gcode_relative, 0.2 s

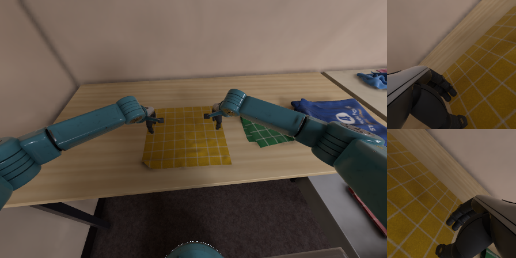R 616 -160 837, -1 0 -100, 100 -2 -1, 40, tips 15 19 124, 21 74 126, 4 74 125. L 622 132 838, 2 0 -100, -100 2 -2, 40, tips 15 -19 125, 21 -74 125, 4 -74 125. Base. Head -6 49. Camera 158 -8 1329, 66 -7 -75, -10 -99 0

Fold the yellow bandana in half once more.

T1 G91 G1 X1.2 Y1.7 Z-12.0 A0.0 B0.1 C0.5 S40.2
T2 G91 G1 X0.1 Y0.1 Z-11.7 A0.0 B0.0 C0.0 S40.4
